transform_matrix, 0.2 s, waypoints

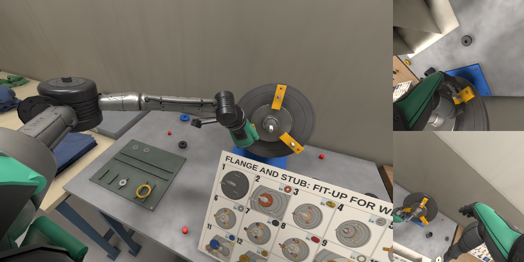R 473 -151 594, 0 0 -100, 100 0 0, 96, tips 15 -12 123, 21 106 124, 4 106 125, -13 107 122, -28 104 102. L 574 90 168, 91 1 -41, 35 51 79, 24, tips 15 -27 124, 24 -66 125, 6 -66 125, -11 -43 56, -22 -42 51. Base. Head 26 39. Camera 89 37 564, 68 33 -65, 43 -90 -1
right matrix: 0.000 1.000 -0.001 0.473 1.000 0.000 0.001 -0.151 0.001 -0.001 -1.000 0.594; gripper: 0.096; thumb: 0.015 -0.012 0.123; index: 0.021 0.106 0.124; middle: 0.004 0.106 0.125; ring: -0.013 0.107 0.122; little: -0.028 0.104 0.102
left matrix: -0.214 0.352 0.911 0.574 0.862 0.507 0.007 0.090 -0.459 0.787 -0.412 0.168; gripper: 0.024; thumb: 0.015 -0.027 0.124; index: 0.024 -0.066 0.125; middle: 0.006 -0.066 0.125; ring: -0.011 -0.043 0.056; little: -0.022 -0.042 0.051
base: 0.000 0.000 0.000
head: 0.447 0.684

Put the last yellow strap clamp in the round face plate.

left matrix: -0.215 0.346 0.913 0.575 0.862 0.506 0.012 0.090 -0.458 0.790 -0.407 0.168; gripper: 0.027; thumb: 0.015 -0.025 0.124; index: 0.024 -0.067 0.125; middle: 0.006 -0.067 0.125; little: -0.021 -0.041 0.052
